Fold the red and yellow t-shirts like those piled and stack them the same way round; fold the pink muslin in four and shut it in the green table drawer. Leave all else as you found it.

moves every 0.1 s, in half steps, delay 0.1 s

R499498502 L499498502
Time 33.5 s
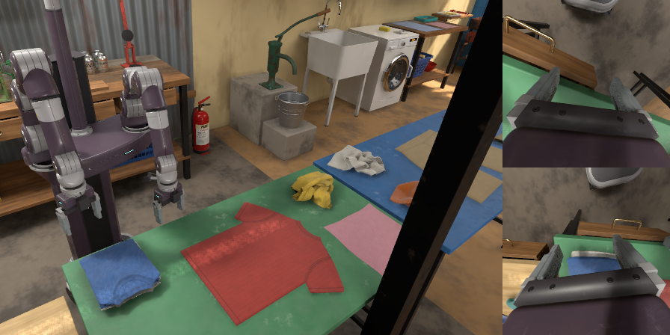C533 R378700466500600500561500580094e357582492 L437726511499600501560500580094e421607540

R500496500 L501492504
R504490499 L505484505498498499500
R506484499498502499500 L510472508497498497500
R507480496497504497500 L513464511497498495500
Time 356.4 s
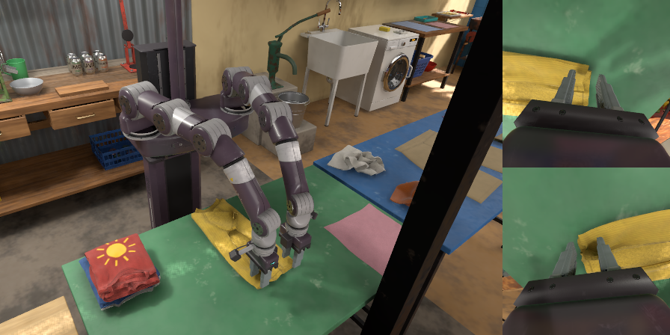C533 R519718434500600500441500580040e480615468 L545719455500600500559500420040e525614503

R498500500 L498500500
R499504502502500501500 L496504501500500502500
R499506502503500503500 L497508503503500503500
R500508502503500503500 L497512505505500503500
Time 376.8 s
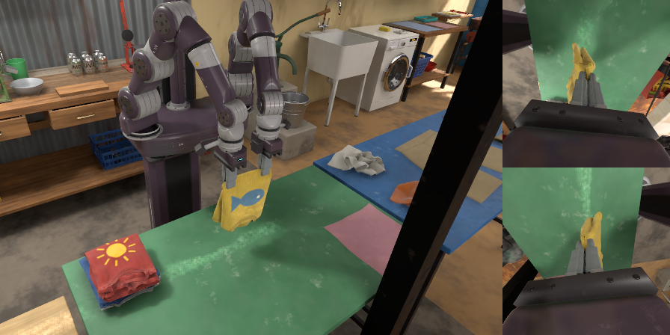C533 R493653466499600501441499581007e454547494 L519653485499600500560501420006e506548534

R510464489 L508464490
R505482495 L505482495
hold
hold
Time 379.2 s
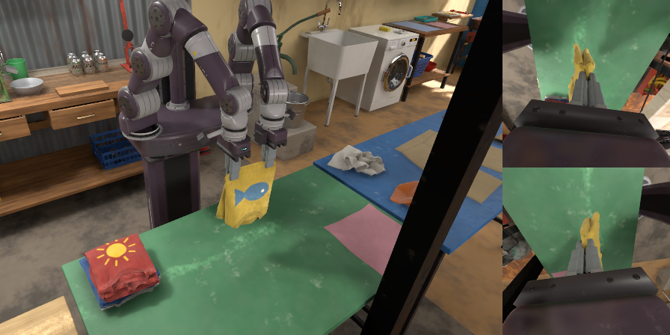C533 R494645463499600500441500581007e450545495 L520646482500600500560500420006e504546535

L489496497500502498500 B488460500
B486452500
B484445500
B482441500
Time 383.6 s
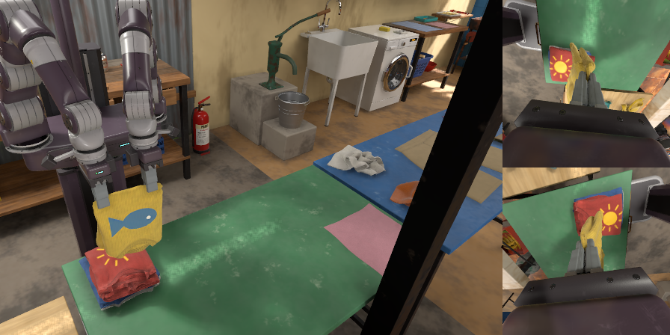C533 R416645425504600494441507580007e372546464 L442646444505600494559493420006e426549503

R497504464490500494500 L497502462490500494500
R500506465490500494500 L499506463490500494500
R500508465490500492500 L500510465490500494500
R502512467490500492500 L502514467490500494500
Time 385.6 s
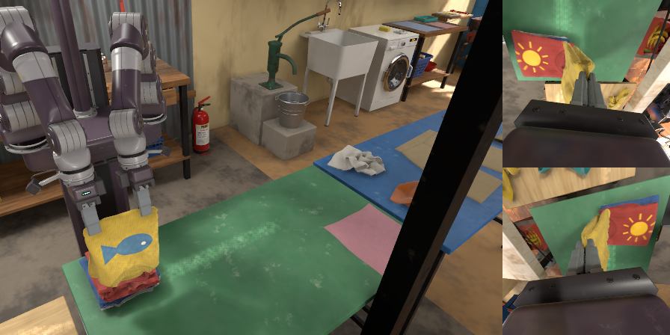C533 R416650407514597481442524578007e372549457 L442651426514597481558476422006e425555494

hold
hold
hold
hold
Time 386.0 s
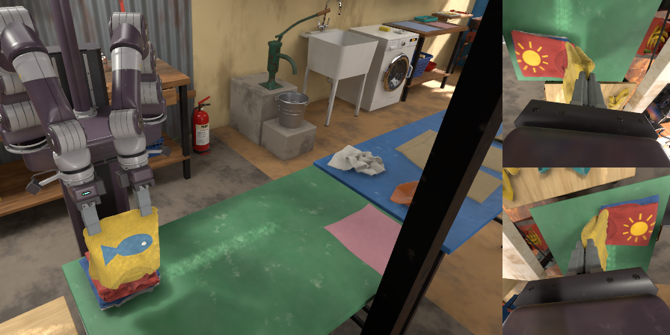C533 R417650407514597481442524578007e372549457 L442651426514597481558476422006e425555494

hold
hold
hold
hold
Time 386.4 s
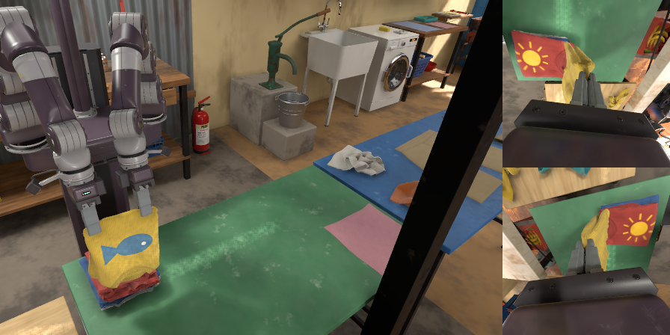C533 R417650407514597481442524578007e372549457 L442651426514597481558476422006e425555494

hold
R500502502 L502500501
R502506500 L502506500
R503510497 L504510499
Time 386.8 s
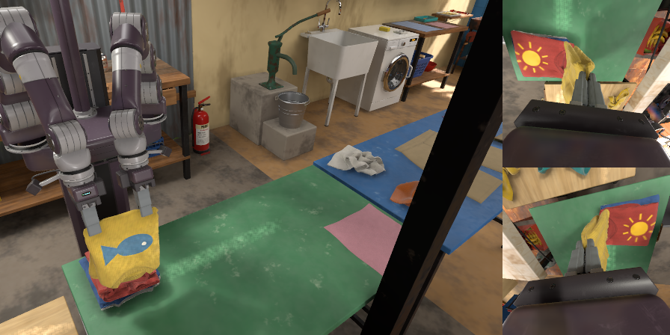C533 R417651407514597481442524578007e373550457 L443652426514597481558476422006e425555494

R503514497 L503514497498500499500
R504520499498500499500 L503520497
R502522500 L502522500
R500524500 L500524502
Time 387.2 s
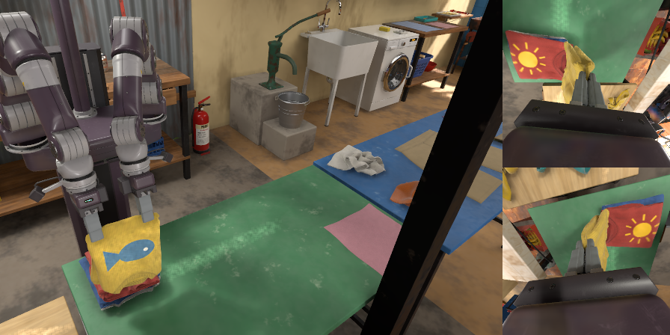C533 R418655406514597480442524578007e375552455 L443656425514597480558476422006e425557492

R500526500498500499500 L500526502
R497530505 L499530504498500499500
R496530507498500499500 L496530507
R494524510 L492526510498500499500
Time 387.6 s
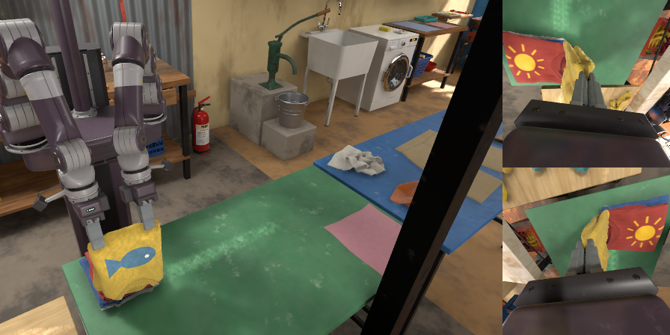C533 R417662406515597480443525578007e377554452 L443663426515597480557475422006e426560490

R491520514498500499500 L491520513
R485518522497500497500 L485516522496500499500
R480516529 L479514532
R475514535499498496500 L474514537496500501500
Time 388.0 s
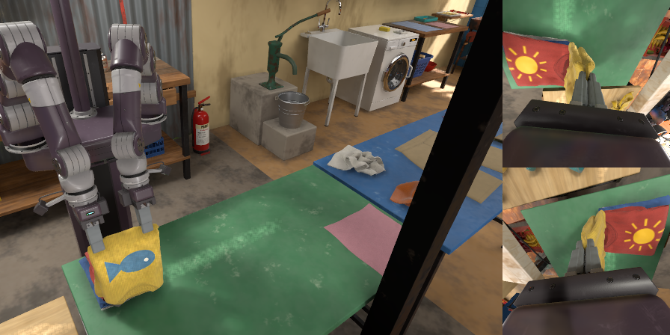C533 R415667410516596478443527578007e378556452 L441668429516596478557473423006e425561489

R474514537 L472514538
R472516540500500498500 L472518540496502501500
R472518540499500496500 L471520542496502501500
R471520542501498496500e490504509 L470520544497502503500e491500504
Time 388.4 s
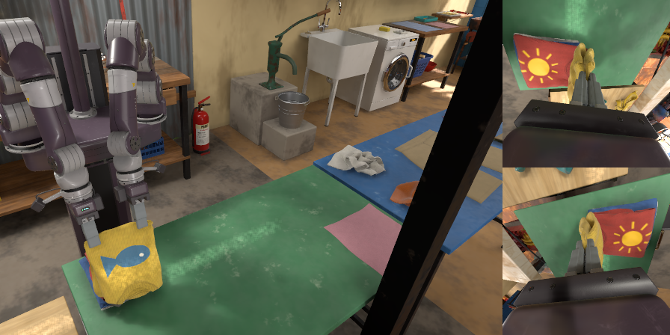C533 R409671418519596478443529577007e376554454 L435672437515596475557471423006e422559492

R470522544501498496500 L470522544497502503500
R470526544499500496500 L470526544496500501500
R470528544499500496500 L468528545494500501500
R471530542499498494500 L468532547494502501500
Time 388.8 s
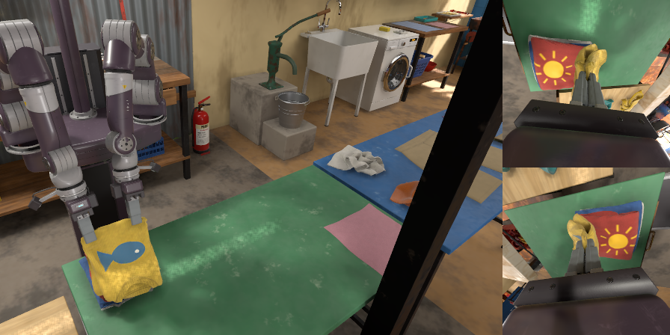C533 R402677427522595479444530577007e375555455 L428677446514595472557469424006e419560496

R473532541499498494500 L470534548494502501500
R474532537499498494500 L473536543
R475534535499498494500 L474536539497502503500
R476536530501498494500 L478536536497502503500
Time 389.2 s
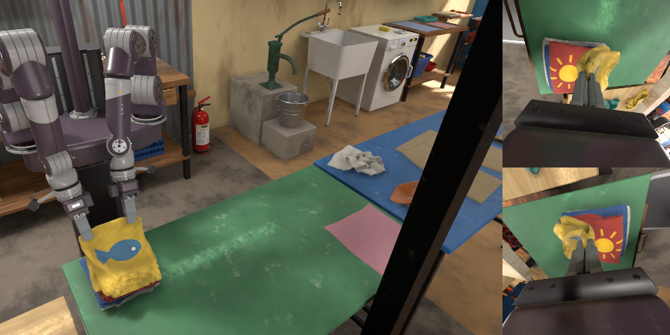C533 R396684435527594479444533576007e377560453 L421685455513594468556467424006e415568506

R480534529 L479536534497502503500
R482534527499500496500 L480536529496502501500
R483536523 L484536527
R486534520 L487534522e494520493
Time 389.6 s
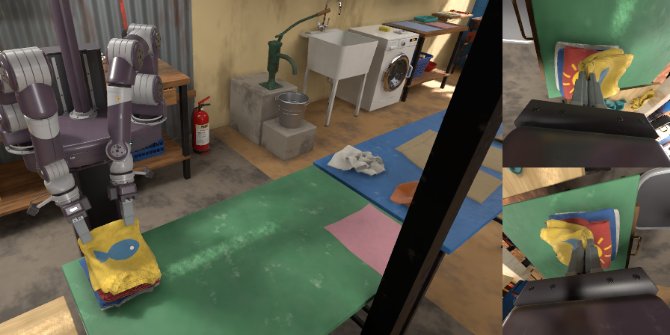C533 R392692441530593479444534576007e380568448 L417693461511593465556465425006e413577515

R489530515 L490530517e493512479
R490526511 L491526513
R492520510 L492522510e495514489
R494514510 L496514507e496506484
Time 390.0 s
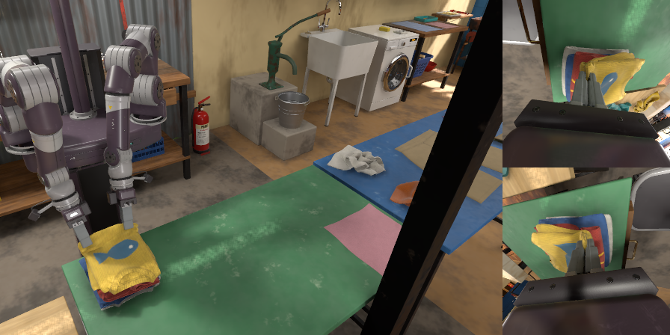C533 R390699443530593479445534576007e383577445 L415700464511593465556465424006e412582513

R498510507 L498510507
R499506504
L499500502
hold
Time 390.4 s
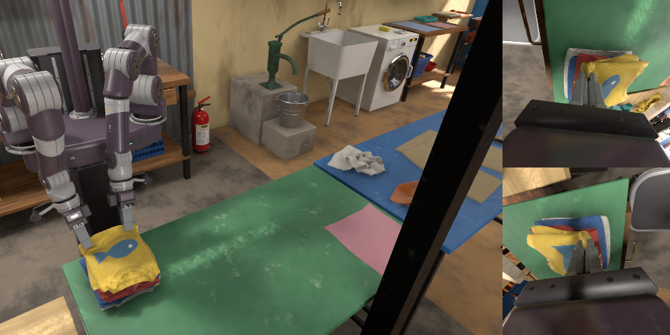C533 R390701444530593479445535576007e384581445 L414702465511593465556465425006e411584511

hold
Re471490525
R499498502500498500525 L500498502500500502526
hold
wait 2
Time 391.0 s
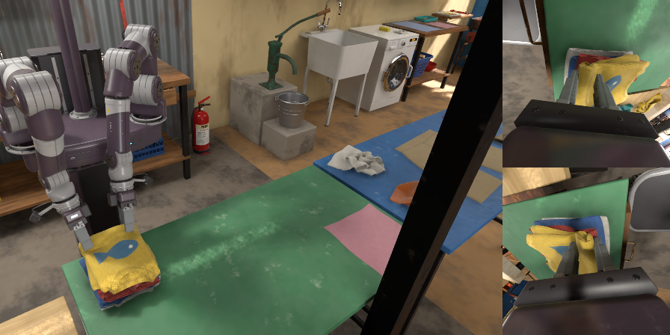C533 R389701444530593480444534575032e384581444 L414702465510593466556466424032e411584511

R500498500
hold
R500498502 L499498502
R499496504 L499496502
R497494505 L497494505
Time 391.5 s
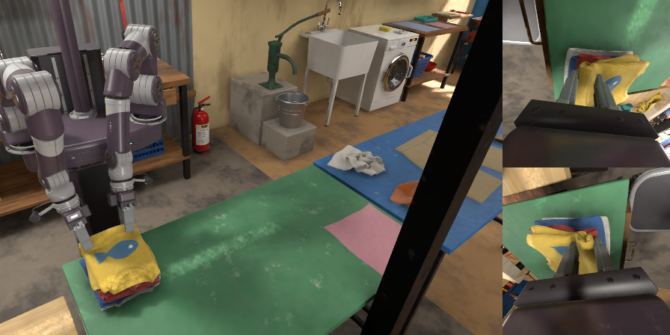C533 R389701444530593480444534575032e384580444 L414702465510593466556466424032e411584511

R495490503502500500500 L498490507
R495484505 L498484507
R495480505 L498480507
R493476506 L498474507
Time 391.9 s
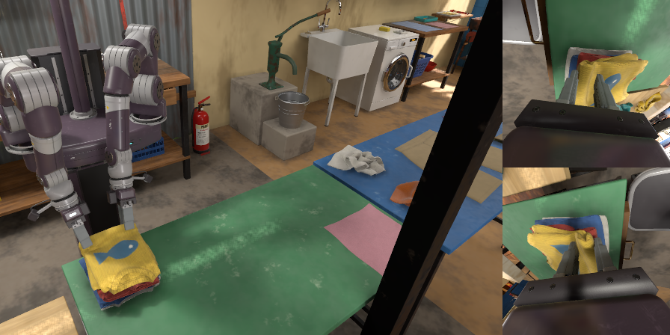C533 R389699445530593480444534576032e383578445 L414700466510593466556466424032e411581512

R493468506 L496468509
R495462503 L496462509
R497462503 L498464507
R497466505e475462525 L499468506e499466496
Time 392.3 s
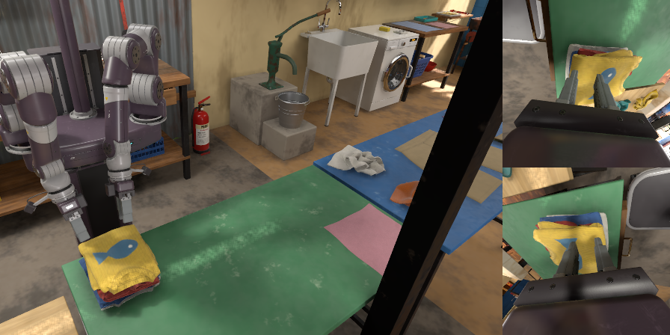C533 R387692446530593480444534576032e379571447 L413693467510593465556466424032e411575514

R499480502e480476519 L499480504500500500500e501478494
Le499494496
R499498502
hold
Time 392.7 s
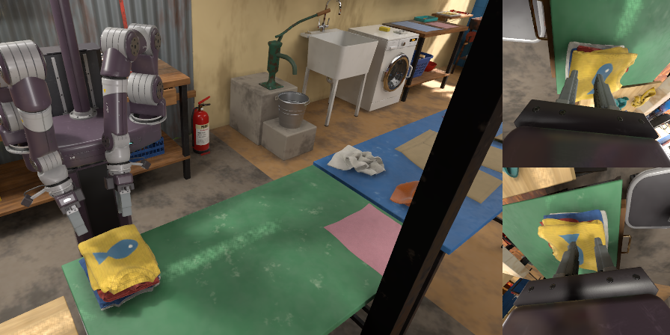C533 R387688446530593480444534575032e376566451 L413688468510593465556466425032e411570514

hold
hold
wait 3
B498501500
B493503500
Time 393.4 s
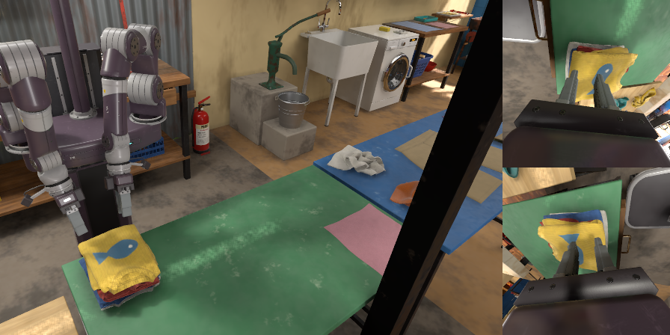C533 R387688446530593480444534576032e376566451 L413689468510593465556466424032e411570514

B486507500
B479512500
B472516500
B465518500
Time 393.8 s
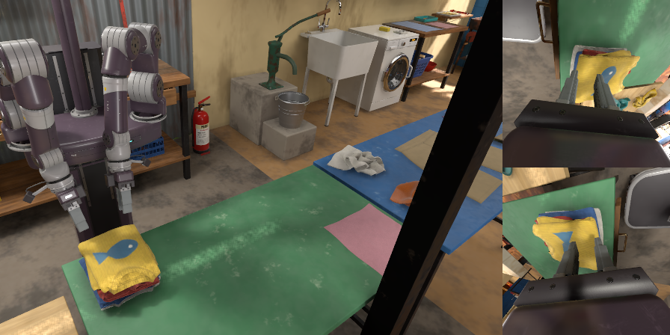C533 R386688452530593481444534576032e375566457 L412689474510593466556466424032e410570520

B459521501
B454524501
R500498502 B449527500
B446529500
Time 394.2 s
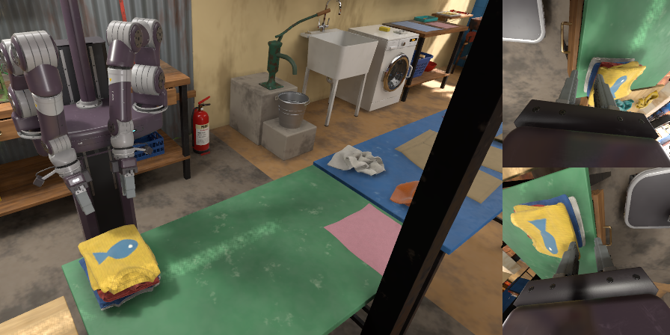C533 R383688472530593481444534576032e372566477 L409689494510593466556466425032e407570540

B443531500
B441532501
B439532501
B439532500
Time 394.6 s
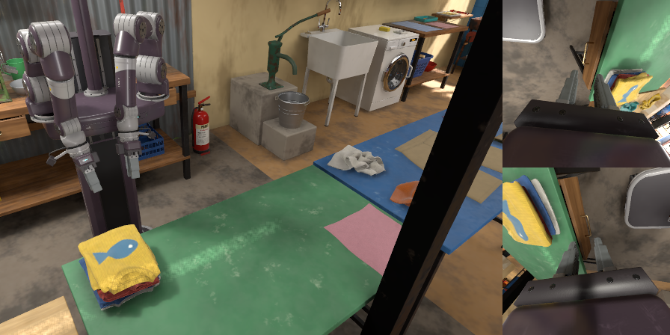C533 R379688500530593481444534575032e368566505 L405689522510593465556466425032e403570568

B440532500
B441531501
B444530501
B447528500
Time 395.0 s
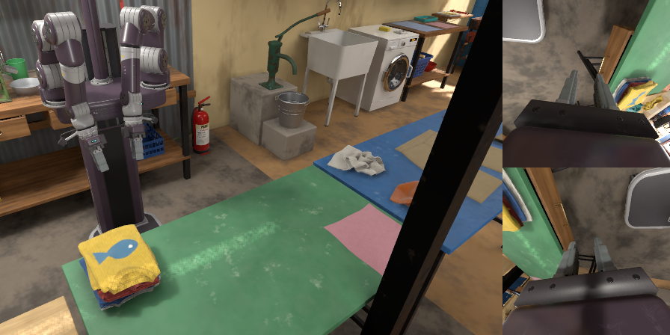C533 R375688531530593480444534575032e364566535 L400688552510593465556466425032e398570598

B451526500
B456523500
B462520500
B468517500
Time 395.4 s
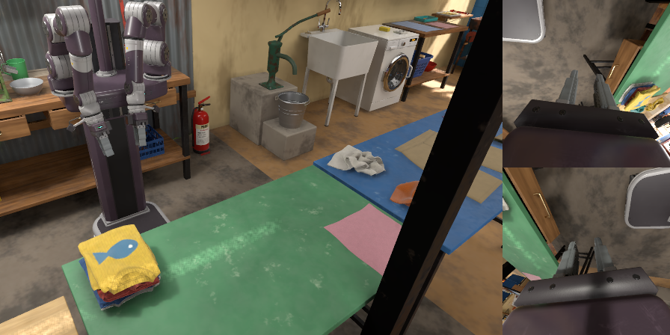C533 R371688556530593480444534575032e360566560 L397688577510593465556466425032e394570623

B475514500
B482510500
B489506501
hold
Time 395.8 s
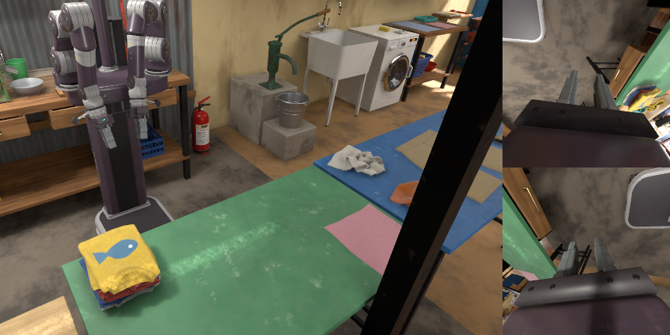C533 R369688569530593480444534575032e358566573 L395688591510593465556466425032e392570636

hold
hold
R500504500 L500504500
R499518504e500520500 L499518504e500520500
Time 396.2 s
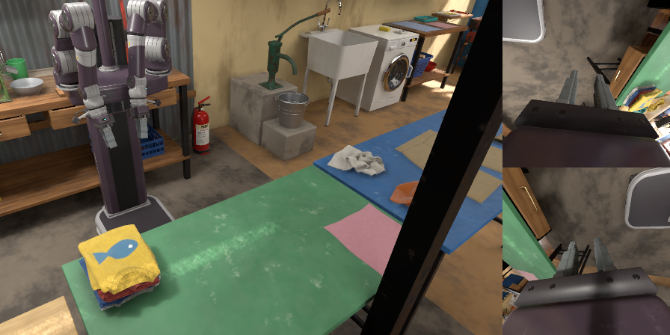C533 R369688569530593481443534575032e358566574 L395689591510593465556466425032e392570637

R499534504e500536500 L499534504e500536500
R500544502e501546498 L500544502e500546500
R500546500e503548497 L500548500e500548500
R500544500e502546500 L500546500e500546500
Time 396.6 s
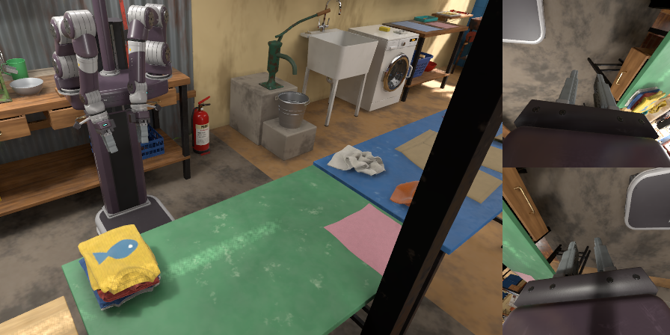C533 R369695570530593481443534575032e358573573 L395696591510593465556466425032e392577637

R500534500e497536505 L500534502e500536502
R500518502e494518508 L500516502e500520502
hold
L499500502
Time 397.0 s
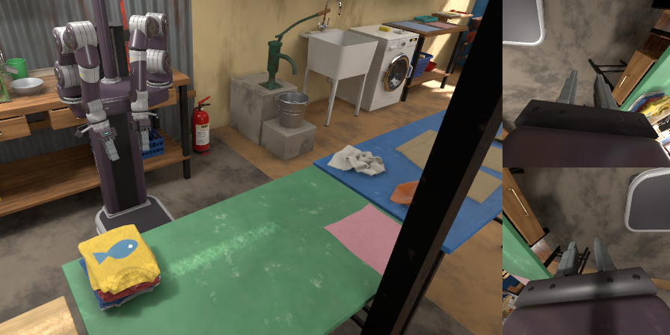C533 R369703569530593481443534575032e358581574 L395703591510593465556466425032e392585637

hold
hold
R500500500500500500504 L500498502500500500504
R501502496498500499500 L504494499502500500500
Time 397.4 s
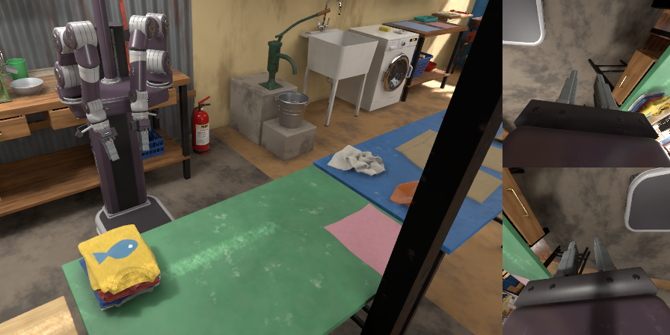C533 R369703569530593481443534575032e358581574 L395704591510593465556466425032e392585637

R504504491496500499500 L509490496504500499500
R508506484493502498500 L514484490504500499500
R511510477493502496500 L518478488506498501500
R513514468490502494500 L523472484510498500500
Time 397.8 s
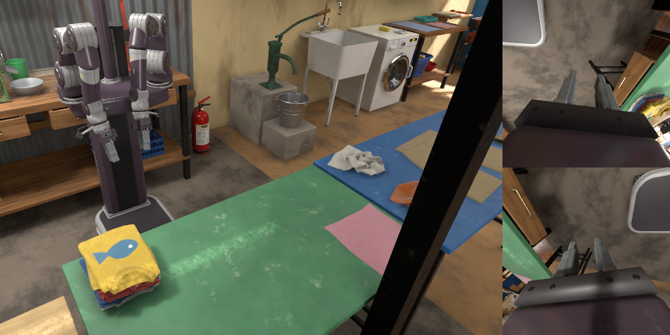C533 R370704567531592478444537575032e359582573 L397701590511594468556467424036e393582634

R514518464486502495500 L529470483512498497500
R515518461486502495500 L530470480512498497500
R516518465488502495500 L529472483512498497500
R513518468488502495500 L527476483510498498500
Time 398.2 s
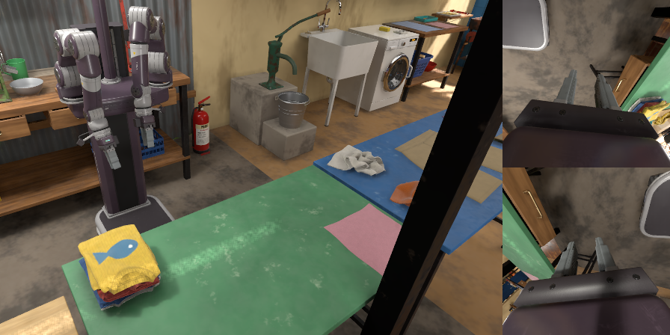C533 R374708559535589470447545572036e360588569 L402695586511596476557474422036e396573624

R510516473488500495500 L523480486510498498500
R510514475491500496500 L524482490508498498500
R512516472490502494500 L526482490508498498500
R514522466486502493500 L529476485510500498500
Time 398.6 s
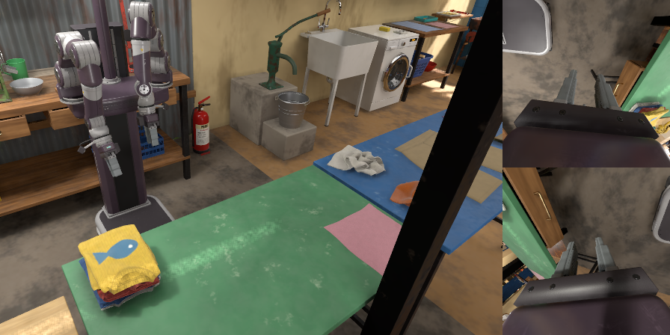C533 R376712552538585463449552569036e361595566 L408690583513598483558479421036e400569618

R516528457484502494500 L533474484512500499500
R518532455484502492500 L538474487511500502500
R516534455483502490500 L546474493509500502500
R516536455481502490500 L551472498508500500500
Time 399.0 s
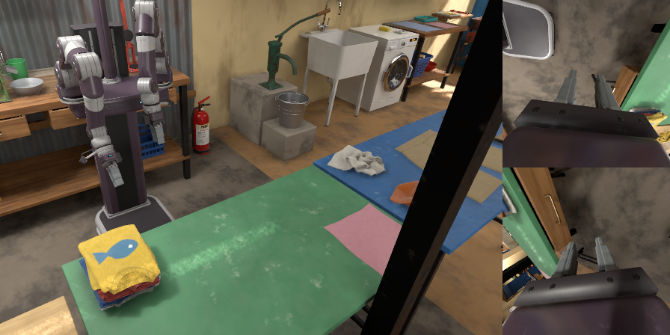C533 R380719542542578454454562563036e363605562 L415685579512599491558485420036e404568619

R516538455481504490500 L556472503508500500500
R516538455481504490500 L559476506508498500500
R516536455481502490500 L558482511510498500500
R516534455483502490500 L557486515510500500500
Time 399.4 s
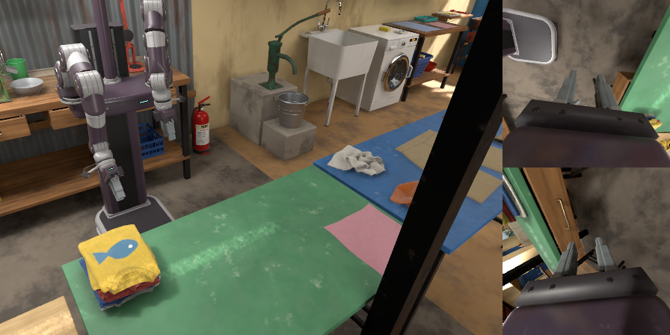C533 R384727532546568443460573555036e363620558 L428680579511599497559491420036e410567622

R516530457483502490500 L555490516508500500500
R517524459486502491500 L553494514505500503500
R519520460488502495500 L551496516501500504500
R520518462490502494500 L550498519499500502500
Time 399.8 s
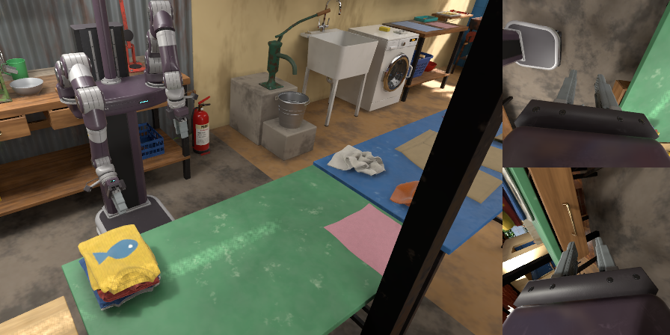C533 R389735521550557435467582546036e362633556 L440678582509600503559497419036e417568623

R520516462490500494500 L550498521499500504500
R522516462491500496500 L549498523499500504500
R522514464493502496500 L547500526497500505500
R521512466492502494500 L548500528497500505500
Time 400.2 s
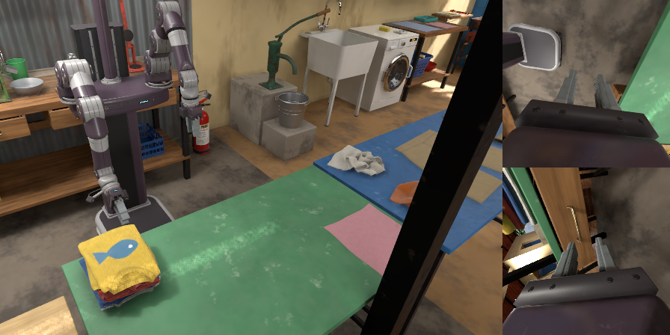C533 R393739512552550431470587540036e362642556 L451677586505600502559499419036e424568626

R519508469493500496500 L543498527499500504500
R516506473495500497500 L537498524
R512502481495500497500 L527500520500500502500
R509500487495500497500 L519500518
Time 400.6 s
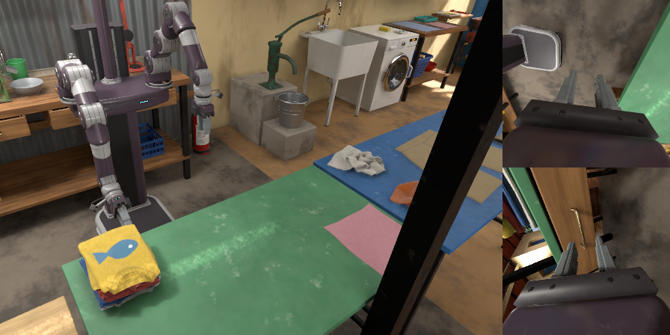C533 R398742505553544428474590536036e362648556 L461677592501600500559500419036e430569629

R506500492 L511498512500500500500
R501500498 L505496505
L500498502
hold
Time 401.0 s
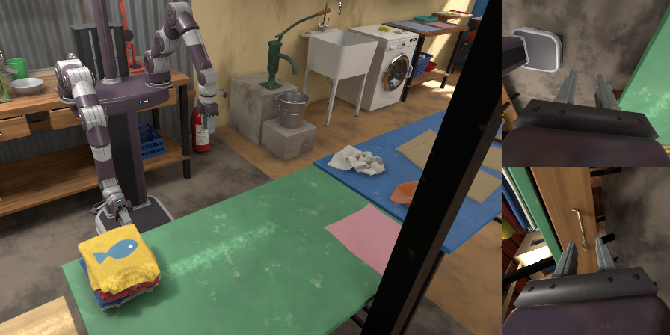C533 R399742503554542427475591534036e362650556 L464678594500600500559500419036e432569630

hold
R500498500500500500494
R503498495
R504500491
R504500491
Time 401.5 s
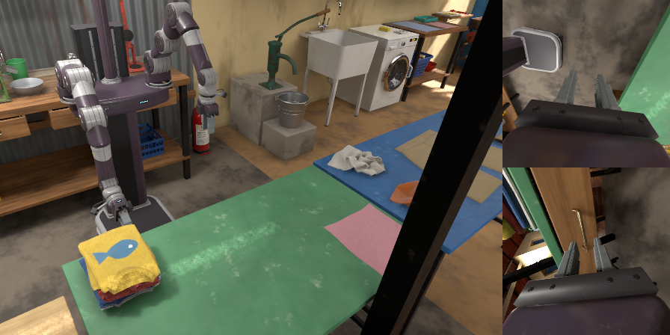C533 R400742502554542427475591534030e362650556 L464678594500600500559500419036e432569630

R502502493
R502500493
R504500493
R504500493
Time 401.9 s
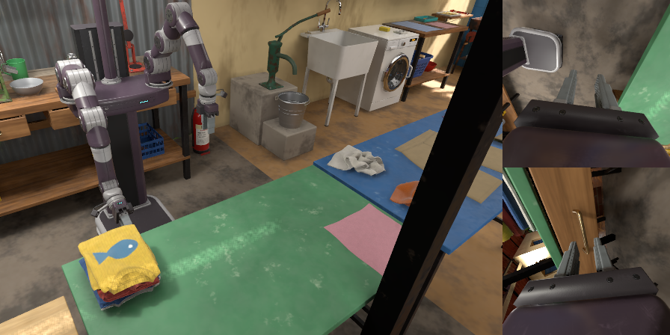C533 R401743500554542427475591534030e361651555 L464678594500600500559500419036e432569630

R504502491
R504502491
R504500493
R504500493500502500500
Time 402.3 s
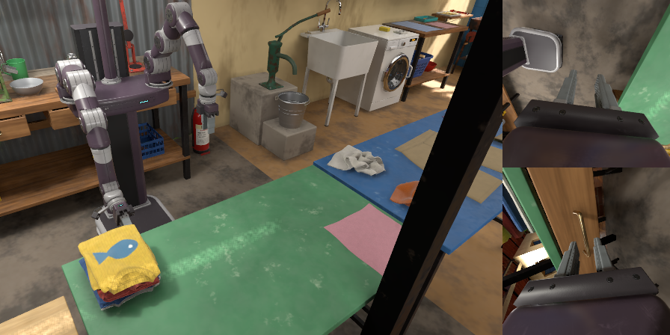C533 R402744498554542427475591534030e361653555 L464678594500600500559500419036e432569630

R504500493
R502500493
R502502493
R504502491
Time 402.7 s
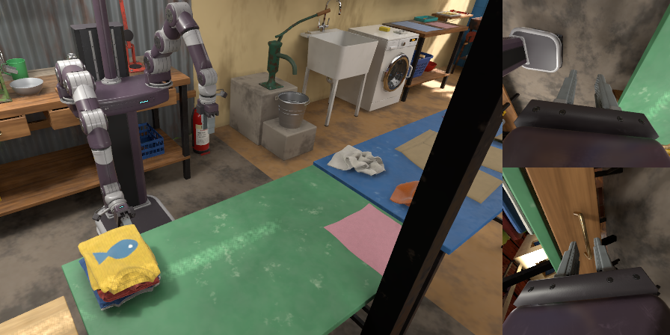C533 R403744496553542427475591534030e361654555 L464678594500600500559500419036e432569630

R504500491
R504500493
R504502493
R504502493
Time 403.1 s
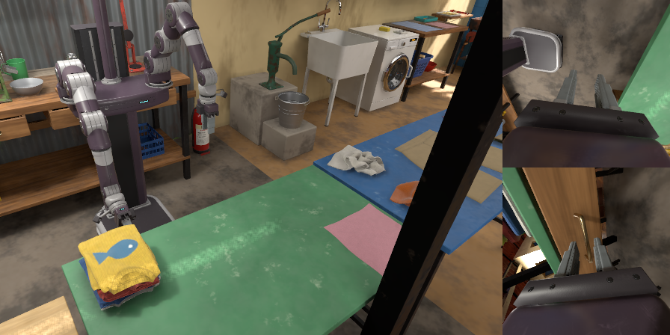C533 R404745494553542427475591534030e361656555 L464678594500600500559500419036e432569630

R504502493
R504502493
R505502495
R503502495
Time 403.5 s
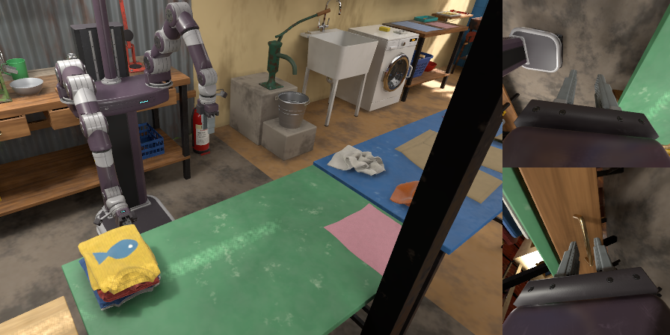C533 R406746492553542427475591534030e361657556 L464678594500600500559500419036e432569630

R504500493
R504502493
R504504493
R504502493
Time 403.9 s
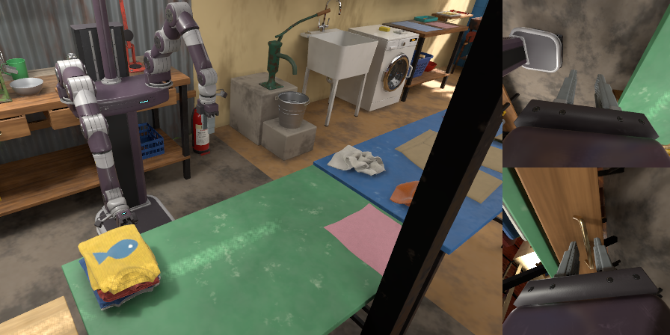C533 R407747490553542427475591534030e361659556 L464678594500600500559500419036e432569630

R503504495
R505502495
hold
hold
